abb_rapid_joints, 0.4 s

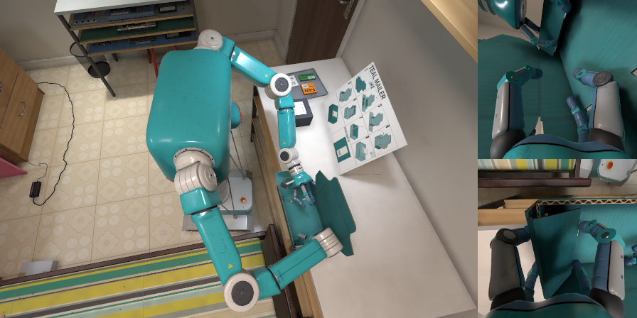R joints 31 69 -35 100 76 -82 -25, 431 -410 36, 5 10 -99, 57 81 11, 76, tips 0 -45 123, 49 0 123, 0 45 123, -46 0 123. L joints 75 -1 -105 64 -49 -26 -163, 454 -240 46, 41 -88 -23, -83 -25 -51, 63, tips 0 38 123, 38 0 123, 0 -38 123, -32 0 123. Torso joints 423. Base. Camera 165 -542 1014, -1 46 -89, 100 0 -1
T_ROB_R: MoveAbsJ [31.2,68.8,-35.4,100.1,76.5,-81.7,-24.8], vmax, fine, tool0;
T_ROB_R: g_MoveTo 76.3;
T_ROB_R: Set_thumb [0.0,-44.5,122.9];
T_ROB_R: Set_index [49.3,0.0,123.0];
T_ROB_R: Set_middle [0.0,45.2,123.2];
T_ROB_R: Set_ring [-46.0,0.0,123.4];
T_ROB_L: MoveAbsJ [75.2,-0.7,-104.6,64.0,-49.3,-26.3,-162.7], vmax, fine, tool0;
T_ROB_L: g_MoveTo 63.4;
T_ROB_L: Set_thumb [0.0,38.3,123.3];
T_ROB_L: Set_index [37.9,0.0,122.8];
T_ROB_L: Set_middle [0.0,-38.5,123.2];
T_ROB_L: Set_ring [-32.2,0.0,123.3];
Set_torso [422.6];
Set_base [0.0,0.0,0.0];

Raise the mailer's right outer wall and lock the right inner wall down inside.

T_ROB_R: MoveAbsJ [31.5,68.5,-35.6,99.0,76.4,-81.7,-25.4], vmax, fine, tool0;
T_ROB_R: g_MoveTo 71.4;
T_ROB_R: Set_thumb [0.0,-41.8,123.0];
T_ROB_R: Set_index [48.2,0.0,123.0];
T_ROB_R: Set_middle [0.0,44.8,123.3];
T_ROB_R: Set_ring [-37.0,0.0,123.4];
T_ROB_L: MoveAbsJ [71.2,-1.0,-102.9,60.4,-58.7,-24.7,-156.6], vmax, fine, tool0;
T_ROB_L: g_MoveTo 59.4;
T_ROB_L: Set_thumb [0.0,38.1,122.5];
T_ROB_L: Set_index [38.3,0.0,122.9];
T_ROB_L: Set_middle [0.0,-33.6,123.0];
T_ROB_L: Set_ring [-69.0,0.0,117.2];
Set_torso [421.7];
Set_base [0.0,-0.1,0.0];
